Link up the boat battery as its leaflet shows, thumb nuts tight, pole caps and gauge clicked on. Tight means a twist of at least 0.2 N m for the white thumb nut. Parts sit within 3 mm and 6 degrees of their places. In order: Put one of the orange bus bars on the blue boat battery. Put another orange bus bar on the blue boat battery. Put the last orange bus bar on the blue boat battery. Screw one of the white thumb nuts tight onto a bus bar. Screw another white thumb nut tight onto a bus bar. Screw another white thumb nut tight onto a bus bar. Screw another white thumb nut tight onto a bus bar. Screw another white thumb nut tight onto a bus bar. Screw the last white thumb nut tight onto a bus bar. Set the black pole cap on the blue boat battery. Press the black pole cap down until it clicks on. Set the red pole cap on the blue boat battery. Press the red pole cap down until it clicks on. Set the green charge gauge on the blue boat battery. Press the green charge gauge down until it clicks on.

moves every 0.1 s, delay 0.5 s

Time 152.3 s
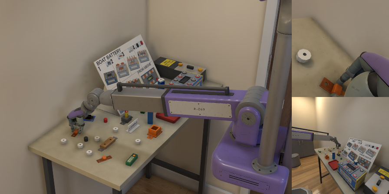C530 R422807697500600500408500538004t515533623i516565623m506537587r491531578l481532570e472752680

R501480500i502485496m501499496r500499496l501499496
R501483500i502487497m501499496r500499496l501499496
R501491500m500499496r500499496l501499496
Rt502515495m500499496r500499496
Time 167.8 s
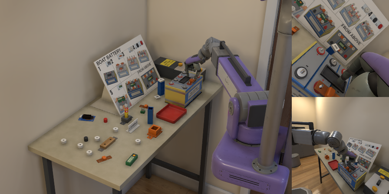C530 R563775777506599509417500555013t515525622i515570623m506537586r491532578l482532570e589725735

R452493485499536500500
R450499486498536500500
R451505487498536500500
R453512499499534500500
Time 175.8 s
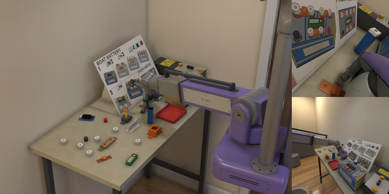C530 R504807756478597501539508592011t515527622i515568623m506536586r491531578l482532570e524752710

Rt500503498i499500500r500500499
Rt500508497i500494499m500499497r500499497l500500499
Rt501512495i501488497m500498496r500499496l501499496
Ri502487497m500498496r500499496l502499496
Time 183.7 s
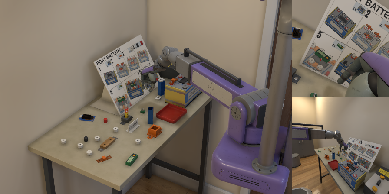C530 R500779743494599486424505565012t515526622i515570623m507536586r492531578l482532570e538728711

R477507445502506499500
R481508444502506498500
R485508442502506498500
R488507442502505499500
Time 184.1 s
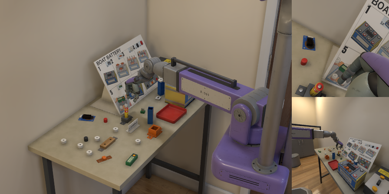C530 R483782723495599491430503571012t515526622i515570623m507536586r492531578l482532570e524731690

R490507440501505499500
R492507441501505499500
R492507441501504499500
R492507441501504499500
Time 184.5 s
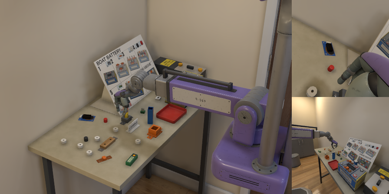C530 R473786699497600495437502577012t515526622i515570623m507536586r492531578l482532570e516734667

R492507444500504499500
R491508452500503499500
R491509462
R492510473499501499500
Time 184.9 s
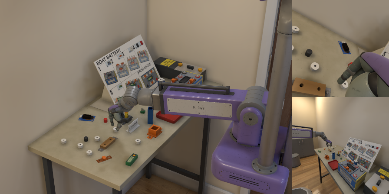C530 R468789673498600499443500582012t515526622i515570623m507536586r492531578l482532570e512737643

R495509483
R497508491
R499505496
hold
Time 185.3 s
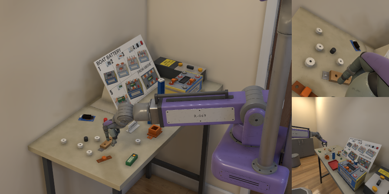C530 R464793650500600501447499585012t515526622i515570623m507536586r492531578l482532570e507740625

hold
hold
hold
hold
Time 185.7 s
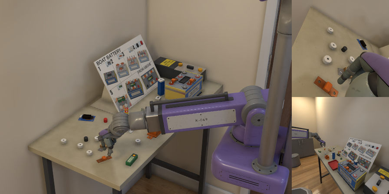C530 R462797643500600500448500585012t515526622i515570623m507536586r492531578l482532570e504743620

R501499502
hold
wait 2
R497502506
R493506510
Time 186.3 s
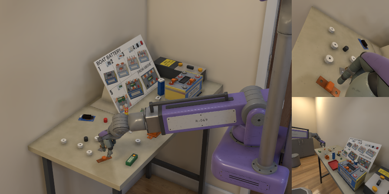C530 R462797643500600500448500585012t515526622i515570623m507536586r492531578l482532570e504743621

R493511510500501500500
R495516508
R498517505
R500514503
R501510501
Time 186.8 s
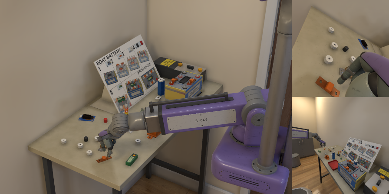C530 R461798645500600500448500585012t515526622i515570623m507536586r492531578l482532570e502744622

R501506501
R501502501
R501500501
Rt500501500i500502500
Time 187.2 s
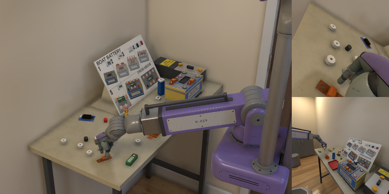C530 R458805647501600500448501586012t515526622i515570623m507536586r492531578l482532570e500750624

Rt500504500i500499500
hold
Rt500504500
Rt500503500i500499500
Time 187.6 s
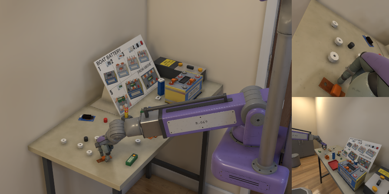C530 R458808647501600500448500586012t515526622i515570623m507536586r492531578l482532570e500751624

Rt500503500i500499500
Rt500503500i500499500
Rt500503500i500498500
Rt500503500
Rt500503500i500498500
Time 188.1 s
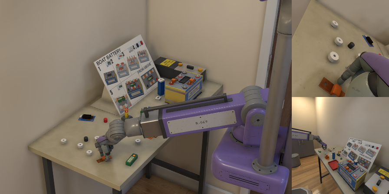C530 R458808647501600500448500586008t515530622i515569623m507536586r492531578l482532570e500751624

Rt500499500i500501500
Rt501504498i501496499r500500499
Rt501509496i502491498m500498496r500499496l501499497
Rt501513496i502488498l502499496
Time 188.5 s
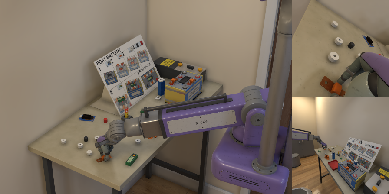C530 R458808647501600500448500586003t515534622i515567623m507536586r492531578l482532570e500751624

R501498500t501511496m500498496r500499496
R501493500m500498496r500499496l502500496
R501488501i501488497m500498496r500499496l501499496
R501483501i501487497m500499496r500499496l501499496
R501481501t501511496m500499496r500499496l501499496
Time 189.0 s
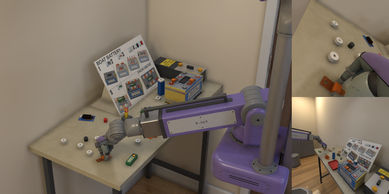C530 R458808647501600500448500586000t515535621i516566622m507535584r492531575l482532568e500751624

R501487500i501489498m500499496r500499496l501500497
Ri502489498m500499496r500499496l501500497
Rm500499496r500499496l500500498
hold
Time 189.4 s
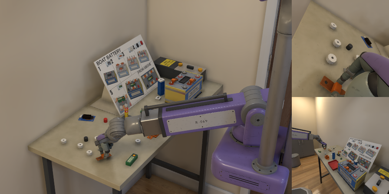C530 R458803647501600500448500586000t515535621i515566622m507533579r492530571l483530563e500748624

R501497502m500500497r500500497l500501499
R503489505
R507481511
R513477523m500501498r499501497
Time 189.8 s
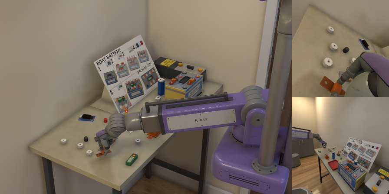C530 R458800647501600500448500586000t515535621i516566623m507532574r492528567l484530559e501745624

R518477535
R521480545
R523483551
R524487553
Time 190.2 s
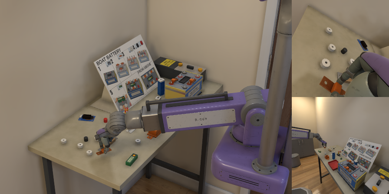C530 R460796649501600500448501586000t515535621i516566623m507532572r492528565l483531557e502742626

R524490554
R523491553
R524491555
R524491554
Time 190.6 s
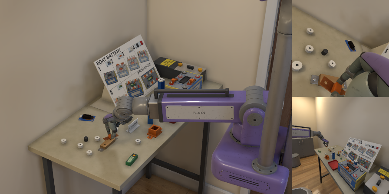C530 R468787667500600499448501586000t515535621i516566623m507533570r492529564l483531557e510734640

R525492554
R526492552
R528491552
R528491551501499500500t502511496i501488497
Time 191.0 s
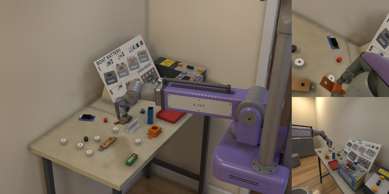C530 R478783691500600499448501586000t515535621i516566623m507533570r492529564l483531557e519731659

R529491551501497500500
R531491550501496500500
R533491548501494501500
R534491547501493501500
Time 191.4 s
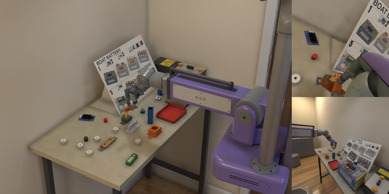C530 R490780714500600499448501586000t515535621i516566623m507533570r492529564l483531557e527728678

R535492546502492500500
R536492546502492500500
R538491546501491500500
R538491545501490500500
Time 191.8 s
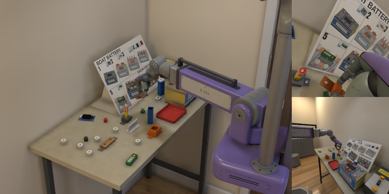C530 R503776736500600499442500582000t516535621i515566622m507533570r492529564l483531557e539726697

R538491544501491500500
R539492543501491500500
R539492543501491501500
R539494544501492501500
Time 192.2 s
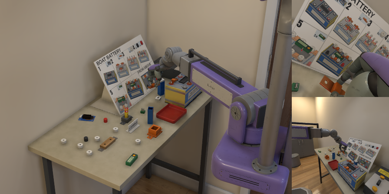C530 R519773756499600501433499574000t516535621i515566622m507533570r492529564l483531557e553723716

R538497543500493500500
R533501539500494500500
R527505534501495500500
R519510524501496500500
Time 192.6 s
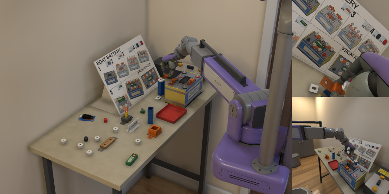C530 R535769776498600502423497563000t516535621i515566622m507533570r492529564l483531557e568721736

R512513515
R506511508
R503508504500499499500
R501504500
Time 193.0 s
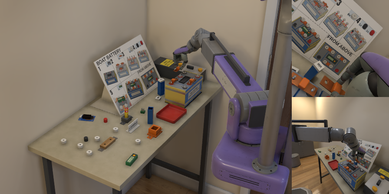C530 R550770793497600502417496555000t516535621i515566622m507533570r492529564l483531557e581721755

hold
hold
hold
hold
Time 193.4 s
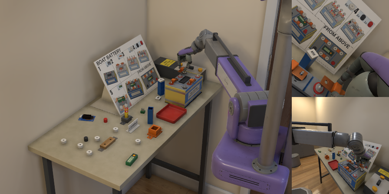C530 R554775798497600502415497553000t516535621i515566622m507533570r492529564l483531557e584726761

hold
R499499498t501510497
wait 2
R500499499500500501500
hold
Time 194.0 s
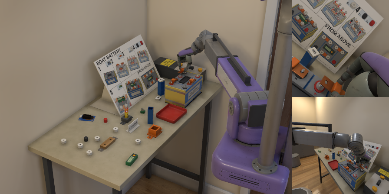C530 R554775798497600502415497553000t516535621i515566622m507533570r492529564l483531557e584726761

R500499499500500500500
R499500500499499498500
R499502500499499497500
R500504500
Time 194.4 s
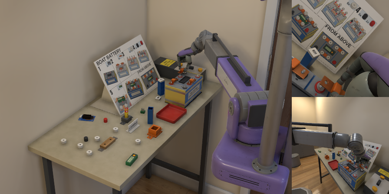C530 R553775798497600502415497553000t516535622i515565622m507533570r492529564l483531557e584726760

R500505499
R500506499t501512496
R500507499
R500506500
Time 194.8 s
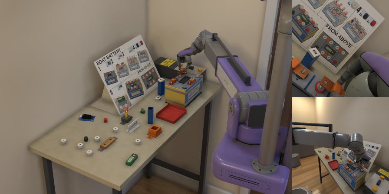C530 R553776798499600501415499552000t516535622i515565622m507533570r492529564l483531557e583726761

R500505500
hold
R500500499
hold
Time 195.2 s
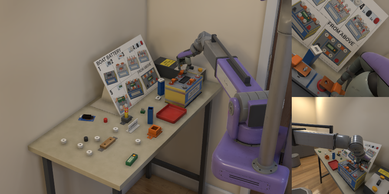C530 R553779798499600500415499552000t516535622i515565622m507533570r492529564l483531557e583729761

hold
Rt500506498i501494499r500500499
Rt500501500i500499500r500500499l501500500
Rt500499500i500501500r499500500l499500500
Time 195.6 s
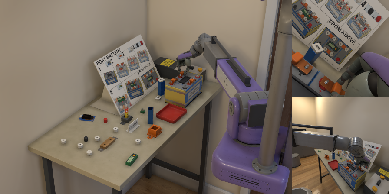C530 R553781798499600500415499552001t515534622i515566623m507533570r492529564l483531556e583730761

Rr499500500l499500500
Rt500499500i500501500r500500499l500500501
Rt500499500i500501500r501500500l501500500
Ri500501500
hold
R500497499
R500492499i500499500
R500488499t500496500i500501500m500501505r499501504l500499505
R500486499t500494500m500501510r499501506l500500509
R500489500m500500510l500500508
R500494500m499502509r500500506l500501508
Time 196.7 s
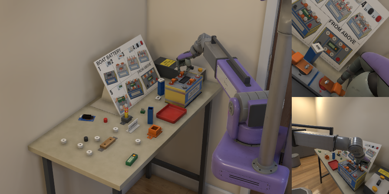C530 R553780798499600500415499552003t515532622i515568622m507533570r492529564l483531556e583729761

Rm499503505r500500505
Rm499503505r500501504l500502505
Rr500501503l500501502
R499495496t500497500i500503500l500501502
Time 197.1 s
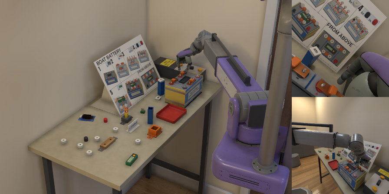C530 R553775798499600501415499552009t515528622i515569623m507533579r492530571l482531563e583725761

R497486491m500500502r500501501l500501502
R491481481500497500500
R484483467500492500500
R478489454500488499500
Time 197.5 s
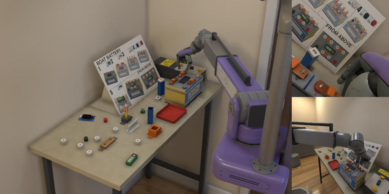C530 R553775798499600500415499552011t515527622i515569623m506536585r492531576l482532569e583725761

R474496447499484500500
R473500445499481500500
R474503445499479500500
R473505445499477500500
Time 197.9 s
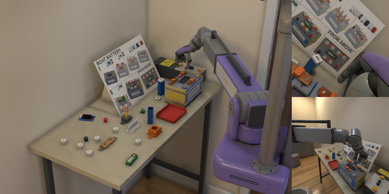C530 R549769790499600501412499548015t515524622i516572623m506536587r492532578l482533570e580720755

R473506446499475500500
R473506446499474501500
R473506446499473501500
R474506446499472500500
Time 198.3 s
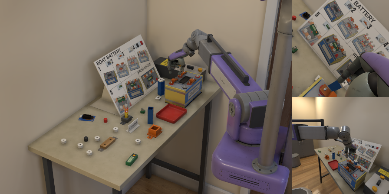C530 R538769766500600501403500523016t515524622i516572623m506536587r492532578l482533570e572719739

R474506446499472500500
R474506447499472500500
R473507446499473500500
R473509446499474500500
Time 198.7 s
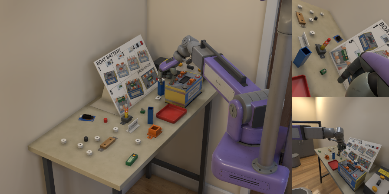C530 R526771743500600501401500484016t515524622i516572623m506536587r492532578l482533570e562722727

R474511446499475501500
R475514447499477501500
R474518447499478500500
R476522452499481500500
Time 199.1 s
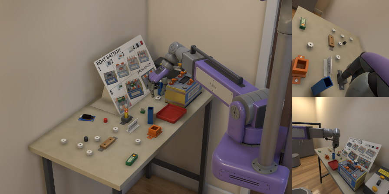C530 R515774720501600501416501446016t515524622i516572623m506536587r492532578l482533570e548724716

R480525460499485500500
R485526469499489501500
R491524481499493501500
R495521490499496500500
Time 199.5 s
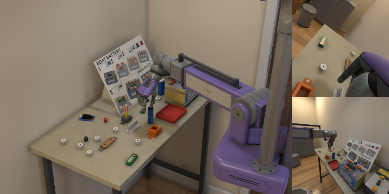C530 R503781696500600501440501420016t515524622i516572623m506536587r492532578l482533570e533729702

R498514496500498500500
R500508498
hold
R500500500
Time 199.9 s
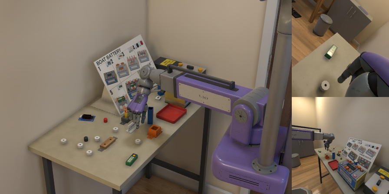C530 R496792683500600500455500411016t515524622i516572623m506536587r492532578l482533570e524738692

hold
hold
hold
hold
